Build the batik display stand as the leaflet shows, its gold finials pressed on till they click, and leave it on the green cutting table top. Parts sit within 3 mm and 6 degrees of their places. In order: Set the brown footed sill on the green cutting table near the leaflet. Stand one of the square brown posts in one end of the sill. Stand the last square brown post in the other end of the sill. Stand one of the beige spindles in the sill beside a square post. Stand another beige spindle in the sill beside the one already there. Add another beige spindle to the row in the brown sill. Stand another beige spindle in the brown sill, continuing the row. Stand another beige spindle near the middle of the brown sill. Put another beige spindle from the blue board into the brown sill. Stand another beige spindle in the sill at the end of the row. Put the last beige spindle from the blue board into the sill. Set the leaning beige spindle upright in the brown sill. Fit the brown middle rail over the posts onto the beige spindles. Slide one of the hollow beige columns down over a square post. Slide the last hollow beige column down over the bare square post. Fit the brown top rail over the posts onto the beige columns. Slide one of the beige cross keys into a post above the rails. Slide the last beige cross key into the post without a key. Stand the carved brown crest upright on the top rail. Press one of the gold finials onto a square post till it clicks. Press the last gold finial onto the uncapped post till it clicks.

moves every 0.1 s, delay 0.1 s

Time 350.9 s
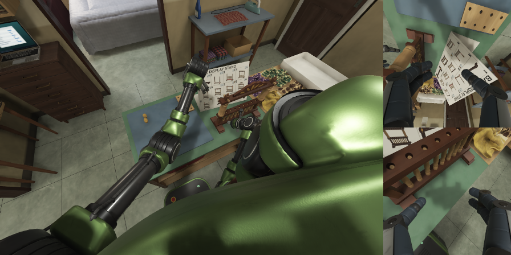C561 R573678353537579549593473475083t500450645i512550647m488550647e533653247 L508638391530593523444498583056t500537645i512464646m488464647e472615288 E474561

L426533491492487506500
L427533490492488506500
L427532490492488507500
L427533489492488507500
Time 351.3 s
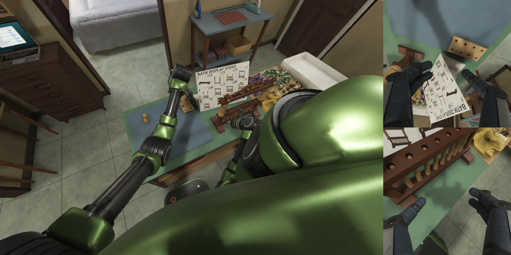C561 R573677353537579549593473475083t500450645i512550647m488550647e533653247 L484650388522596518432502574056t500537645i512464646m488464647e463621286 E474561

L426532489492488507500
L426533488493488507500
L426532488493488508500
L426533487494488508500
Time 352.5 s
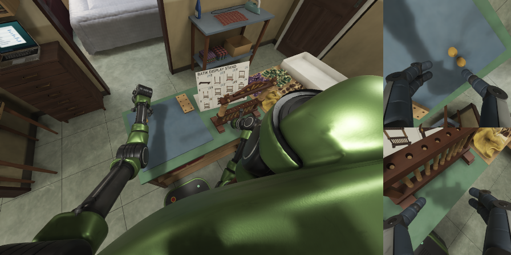C561 R574677353537579549593473475083t500450645i512550647m488550647e533653247 L414684377498600501410498543056t500537645i512464646m488464647e439628282 E474561

L489523496
L496512498500499499500
hold
hold
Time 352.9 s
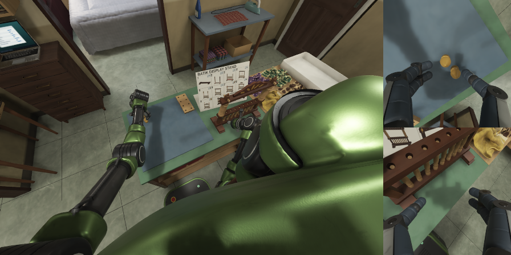C561 R574677353537579549593473475083t500450645i512550647m488550647e533653247 L409692376500600500408500540056t500537645i512464646m488464647e435627283 E474561

hold
hold
hold
L501499499
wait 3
L500505498t500496500i500504500m500504500
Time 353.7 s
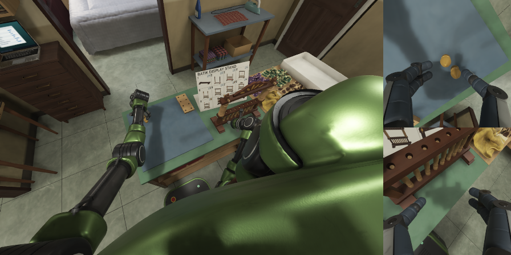C561 R574677353537579549593473475083t500450645i512550647m488550647e533653247 L409692376500600500408500540056t500537645i512464646m488464647e435627283 E474561

L500512497t500495500i500505500m500505500
L500520496t500495500m500505500
L500524496501499500500t500495500i500505500m500505500
L499524497t500495500i500505500m500505500
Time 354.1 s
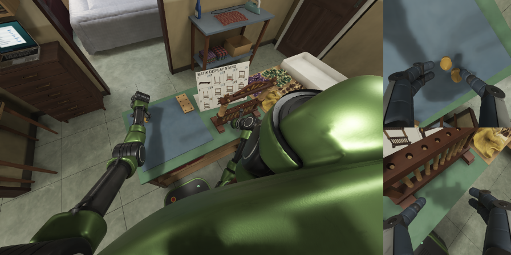C561 R574677353537579549593473475083t500450645i512550647m488550647e533653247 L409696375500600500408500540046t500532645i512468646m488469647e435627283 E474561

L499522498t500495500i500505500m500505500
L500517499t500495500i500505500m500505500
L500512499t500495500i500505500m500505500
Lt500495500i500505500m500505500
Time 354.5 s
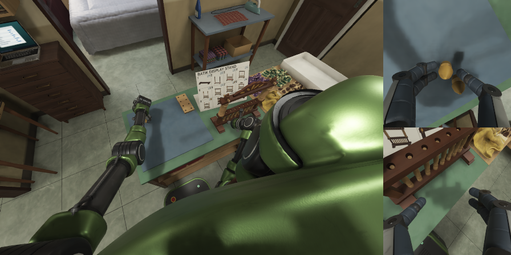C561 R574677353537579549593473475083t500450645i512550647m488550647e533653247 L409703375500600500408500539034t500526645i512474646m488475647e435625285 E474561

Lt500495500i500505500m500505500
Lt500495500i500505500m500505500
Lt500495500i500505500m500505500
Lt500495500i500505500m500506500
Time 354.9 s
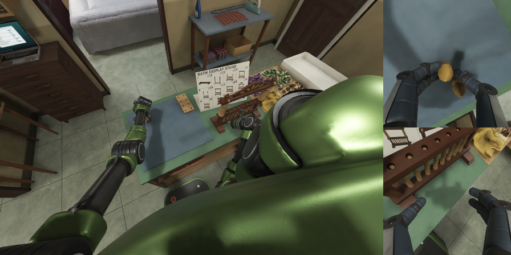C561 R574677353537579549593473475083t500450645i512550647m488550647e533653247 L409704375500600501408500539022t500520645i512480646m488480647e435625285 E474561

Lt500495500i500505500m500506500
Lt500498500i500502500m500506500
Lt500494498i500504499m500505498
Lt500481491i500515494m500514493
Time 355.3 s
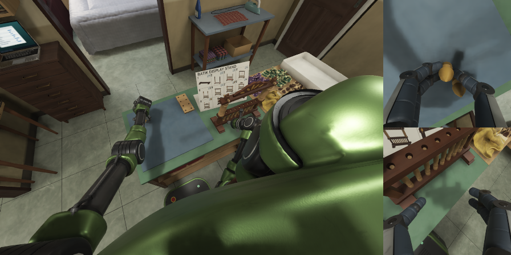C561 R574677353537579549593473475083t500450645i512550647m488550647e533653247 L409704375500600501408500539016t500517646i512483647m488485647e435625285 E474561

Lt500470483i500524489m500523488
L500496498t500471482i500524488m500522489
L500487498499500500500i500525488m500523489
L504474497497500502500t500473485i500527487m500524488
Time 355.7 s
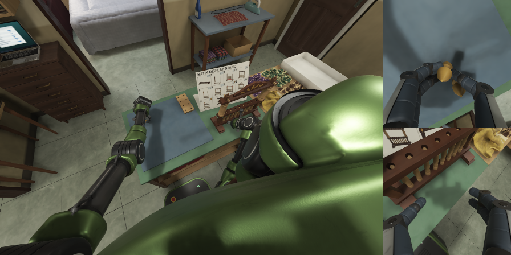C561 R574678353537579549593473475083t500450645i512550647m488550647e533653247 L409704375500600501408500539009t500512642i512484646m488487646e435625285 E474561

L512460497492499505500i500528486m500525487
L526451496489501506500
L541447498487504504500
L554448498486508501500
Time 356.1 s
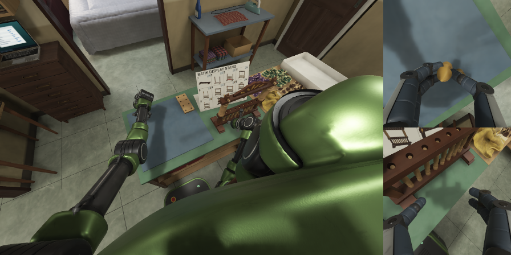C561 R574677353537579549593473474083t500450645i512550647m488550647e533653247 L414692374495600492408499539009t500512643i512484646m488487646e438624286 E474561

L562451499487512498500
L565454499489515497500
L567456499491517495500
L568458499493518494500
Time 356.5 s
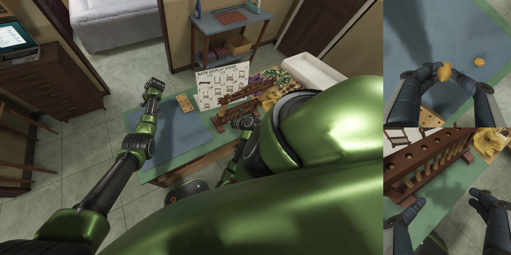C561 R574678353537579549593473474083t500450645i512550647m488550647e533653247 L433676374494598479414506551009t500512643i512484646m488487646e446620290 E474561

L568458499494519493500
L568459499495519493500
L568458499496519493500
L568458498497520493500
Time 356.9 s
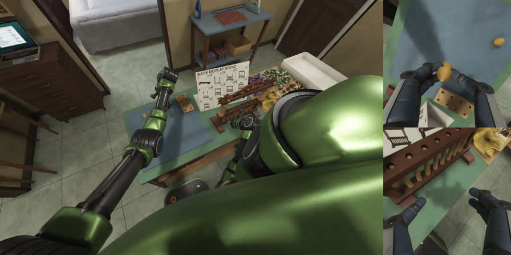C561 R574677353537579549593473474083t500450645i512550647m488550647e533653247 L456663375496596474428515567009t500512643i512484646m488487646e455616292 E474561

L568458497497520493500
L568459497498520493500
L568458497500520493500
L568458496501520493500t500474486i500528485
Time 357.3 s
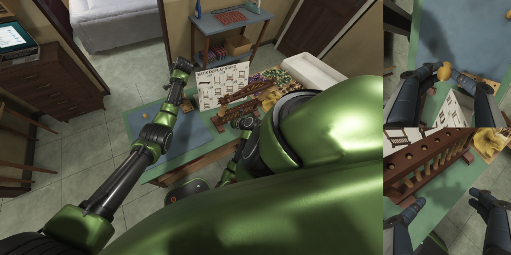C561 R573678353537579549593473474083t500450645i512550647m488550647e533653247 L478649375497596472446522581009t500512643i512484646m488487646e464609294 E474561

L568458495502521493500
L568457495503521493500
L568458494504521492500
L568458493505521492500
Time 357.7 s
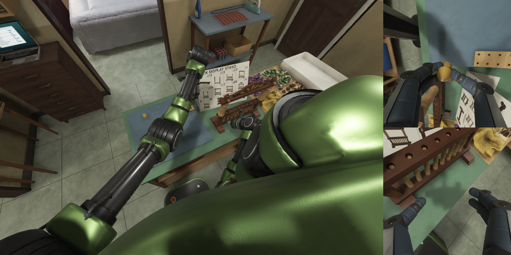C561 R573678353537579549593473474083t500450645i512550647m488550647e532653247 L501636374498597475468523592009t500512643i512484646m488487646e474602295 E474561

L568459493506521493500
L569460493507522493500
L570462492508522493500
L569468491507523495500
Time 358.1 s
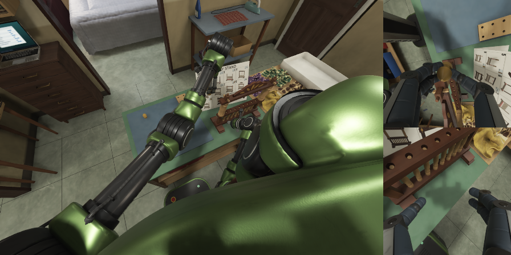C561 R573678353537579549593473474083t500450645i512550647m488550647e532653247 L523623373500598481493519598009t500512643i512484646m488487646e484594294 E474561

L566478491506524497500
L554492492504522500500
L534507494502516501500
R499499499 L516514496501509502500t500475487i500529484
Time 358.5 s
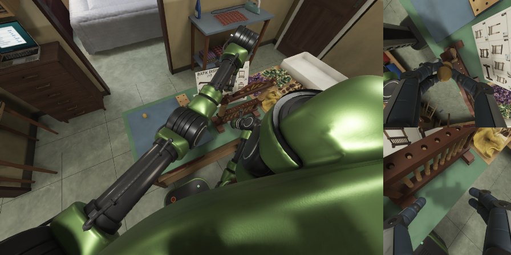C561 R573678353537579549593473474083t500450645i512550647m488550647e532653247 L544617371498599487519513597009t500512643i512484646m488487646e493584292 E474561

hold
hold
hold
hold
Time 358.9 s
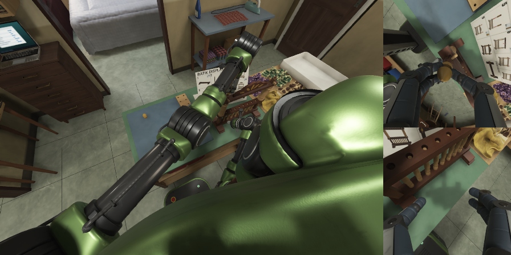C561 R573677353537579549593473475083t500450645i512550647m488550647e532653247 L546620371496599488524513596009t500512643i512485646m488487646e496582291 E474561

L499499498
hold
L498499498
hold
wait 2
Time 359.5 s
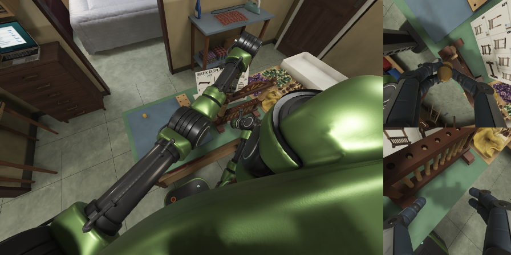C561 R573678353537579549593473475083t500450645i512550647m488550647e532653247 L546620371496599488524513596009t500512643i512485646m488487646e495582291 E474561

hold
L499500498500500499500
L499501499498500498500
L499503499498500497500
L499504499
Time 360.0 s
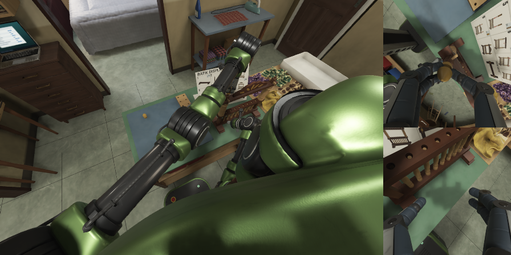C561 R573677353537579549593473475083t500450645i512550647m488550647e532653247 L546621371497599487524513596009t500512643i512485646m488487646e495583291 E474561

L499505498
L499505498
L499505498
L499505498
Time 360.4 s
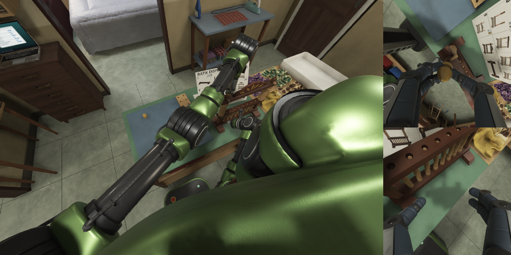C561 R573677353537579549593473475083t500450645i512550647m488550647e532653247 L546622371499599486524514596009t500512643i512485646m488487646e494583292 E474561

L499505498t500475487i500530483m500525486
L499504498
L499504498
L499504498
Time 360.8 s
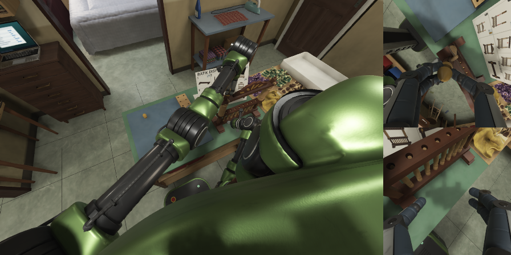C561 R573677353537579549593473475083t500450645i512550647m488550647e532653247 L546624371499599486524514596009t500512643i512485646m488487646e494584292 E474561

L499503498
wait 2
Lt500476488
L500502498
L500505498
L500507498
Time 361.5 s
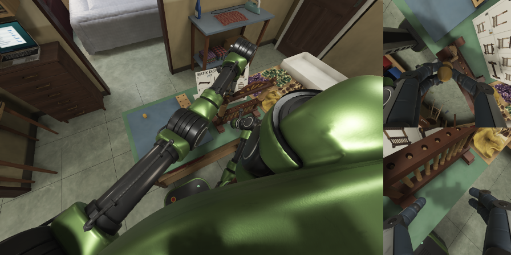C561 R573677353537579549593473475083t500450645i512550647m488550647e532653247 L546625371499599486524514596009t500512643i512485646m488487646e494585292 E474561

L499510498
L499512498
L499514498
L499516498
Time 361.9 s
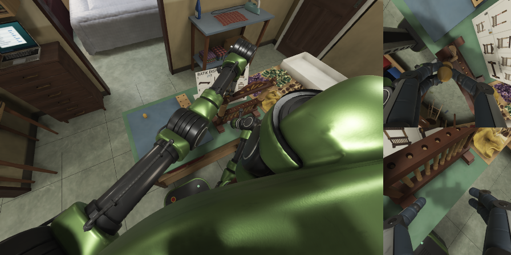C561 R573677354537579549593473474083t500450645i512550647m488550647e533653247 L546626372499599487524513596009t500512643i512485646m488487646e494584292 E474561

L499518497t500472483i500526488m500524488
L500500500500500500500
hold
hold
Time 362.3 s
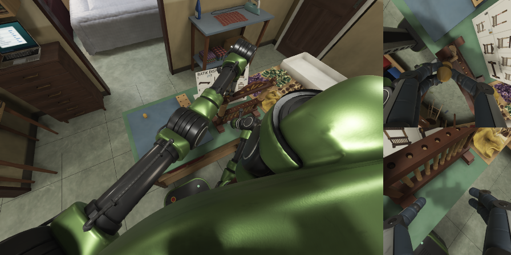C561 R573678354537579549593473474083t500450645i512550647m488550647e533653248 L546626372499599487524513596009t500511642i512484646m488487646e495584293 E474561

hold
hold
hold
hold
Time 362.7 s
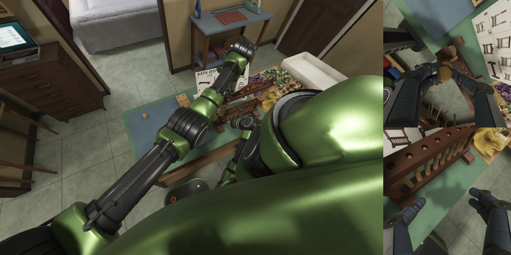C561 R573677353537579549593473475083t500450645i512550647m488550647e532653247 L546626372499599486524513596009t500511642i512484646m488487646e494584292 E474561

hold
L500498499
L500496499
L499494498
L499492498
hold
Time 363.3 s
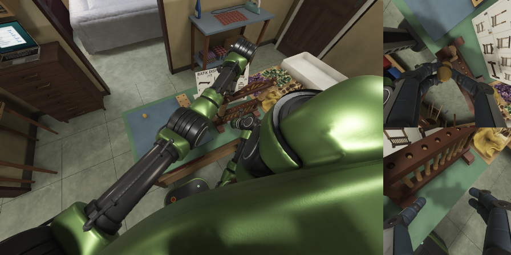C561 R573677353537579549593473475083t500450645i512550647m488550647e532653247 L546625372499599486524513596009t500511642i512484646m488487646e494584292 E474561

hold
hold
hold
L500501499
L500504498
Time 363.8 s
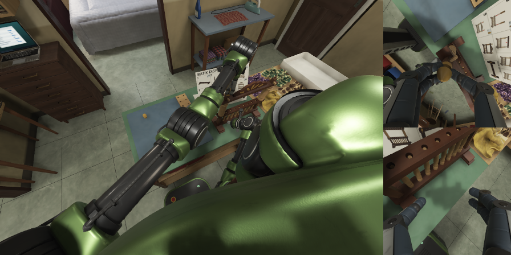C561 R573677353537579549593473475083t500450645i512550647m488550647e532653247 L546624371499599487524513596009t500511642i512484646m488487646e494583292 E474561

L500505498
L499505498
hold
hold
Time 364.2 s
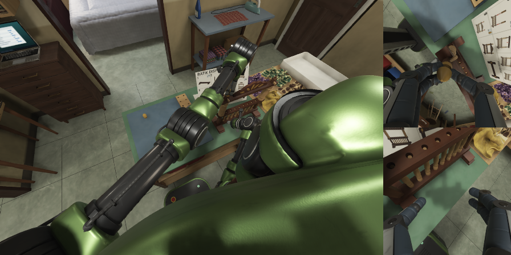C561 R573677353537579549593473475083t500450645i512550647m488550647e532653247 L546625372499599487524513596009t500511642i512484646m488487646e494584292 E474561

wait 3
Lt500486494i500514495m500513495
Lt500501500i500501500m500501500
Lt500501500i500499500m500499500
Lt500502500i500497500m500497500
Lt500503500i500496500m500496500
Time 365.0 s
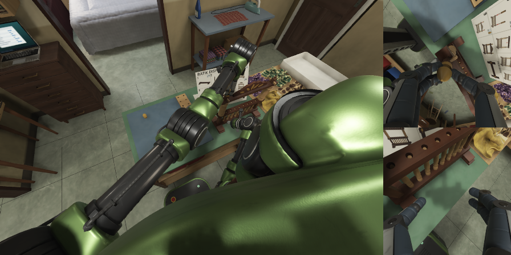C561 R573677353537579549593473475083t500450645i512550647m488550647e532653247 L546626372499599487524513596012t500513643i512482646m488485646e494584292 E474561

Lt500509501i500492500m500490500
Lt500520502i500485500m500482500
Lt500517502i500485500m500483500
Lt500510501i500493500m500491500
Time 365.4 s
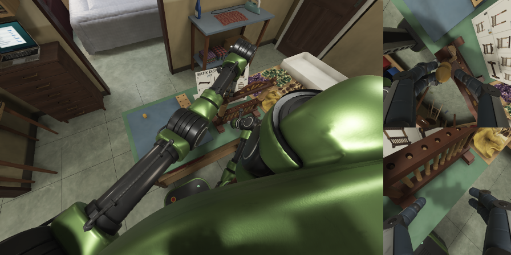C561 R573677353537579549593473475083t500450645i512550647m488550647e532653247 L546626372499599487524513596038t500527644i512471647m488472646e494584291 E474561

Lt500503501i500499500m500498500
Lm500501500
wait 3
L500493499
L500483500
L500471502
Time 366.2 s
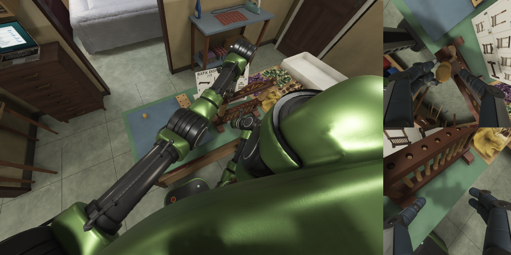C561 R573677353537579549593473475083t500450645i512550647m488550647e532653247 L546626372499599487524513596048t500533646i512468647m488468646e494584292 E474561

L499463502
L496454505501499498500
L492448509501498496500
L485443515503496495500
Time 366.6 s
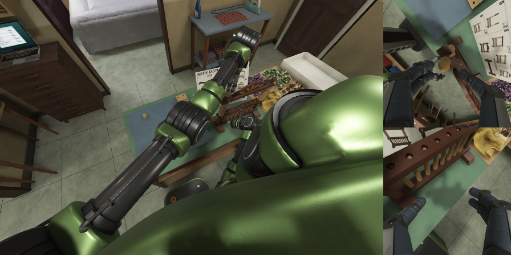C561 R573677353537579549593473475083t500450645i512550647m488550647e532653247 L546615373500599487524513596048t500533646i512468647m488468646e495577293 E474561

L477439521505495495500
L470439525507494495500
L466439527508493495500
L464442528509493496500
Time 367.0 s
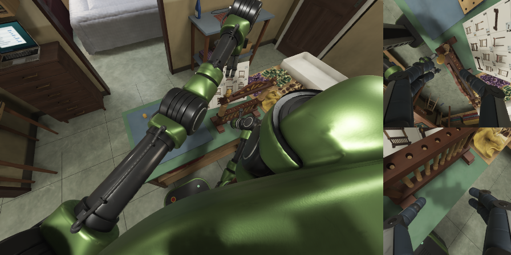C561 R573677353537579549593473475083t500450645i512550647m488550647e532653247 L540596380506600492520507598048t500533646i512468647m488468646e491568297 E474561

L464444527510493497500
L467450524510495497500
L473460519508496498500
L481472513506497498500
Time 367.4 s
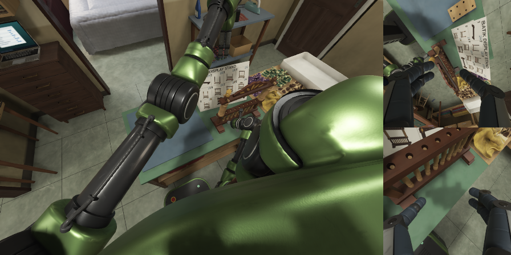C561 R573677353537579549593473475083t500450645i512550647m488550647e532653246 L529578389510599503513496599048t500533646i512468647m488468646e486560300 E474561

hold
hold
hold
hold
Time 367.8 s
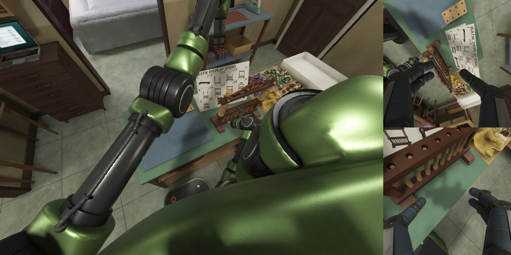C561 R573677353537579549593473475083t500450645i512550647m488550647e533653247 L525572393512599508510491599048t500533646i512468647m488468646e483557301 E474561

hold
hold
L499499498 B500501500
B500510500
B500525501
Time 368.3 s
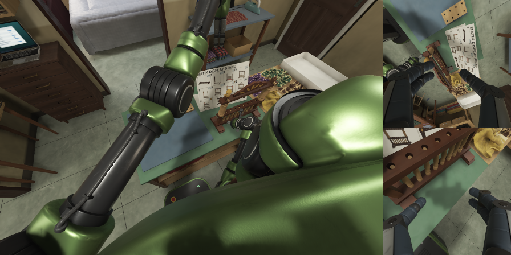C561 R573678353537579549593473475083t500450645i512550647m488550647e532653247 L525572393512599508510491599048t500533646i512468647m488468646e483557301 E474561

L496498496 B500541501
B499549501
B499548501
B499537502
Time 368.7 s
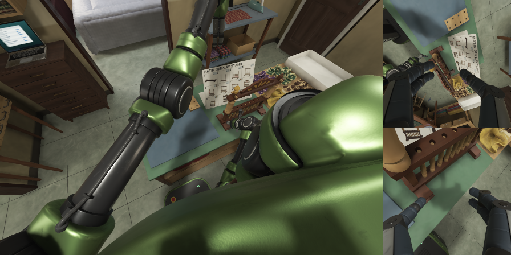C561 R572677352537579549593473475083t500450645i512550647m488550647e534653247 L523571393512599508510491599048t500533646i512468647m488468646e485558302 E474561

B500520501
hold
hold
hold
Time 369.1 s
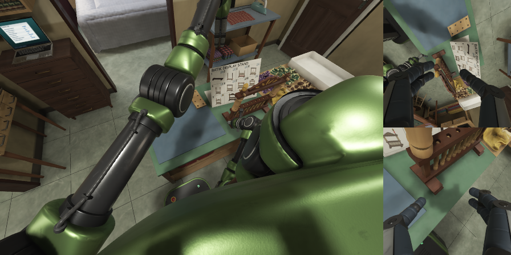C561 R575677354537579549593472474083t500450645i512550647m488550647e534653248 L526571394512599508510491599048t500533646i512468647m488468646e485556302 E474561

hold
hold
hold
hold
